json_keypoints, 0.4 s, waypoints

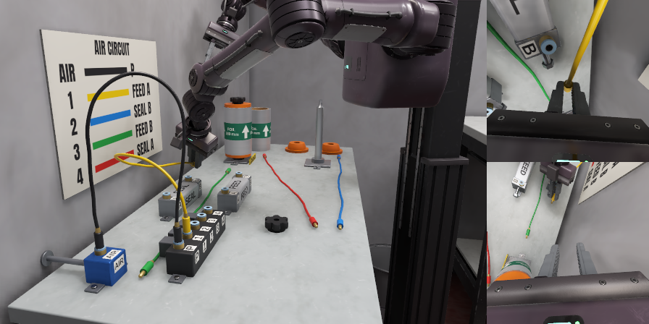R 513 -242 351, 37 38 -85, 90 8 43, 27. L 568 -42 81, 10 -55 -83, 77 -49 41, 12. Base. Camera 511 1011 356, -7 -96 -26, -100 8 -1
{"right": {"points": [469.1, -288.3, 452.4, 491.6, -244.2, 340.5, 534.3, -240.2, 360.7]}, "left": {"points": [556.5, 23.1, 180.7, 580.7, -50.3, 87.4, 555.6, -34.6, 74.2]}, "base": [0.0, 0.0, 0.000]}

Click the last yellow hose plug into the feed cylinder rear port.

{"right": {"points": [487.6, -278.2, 475.0, 504.9, -209.1, 375.6, 549.6, -216.9, 389.2]}, "left": {"points": [498.7, 91.7, 227.8, 548.1, 47.0, 127.5, 536.5, 60.7, 117.8]}, "base": [0.1, 0.2, 0.000]}
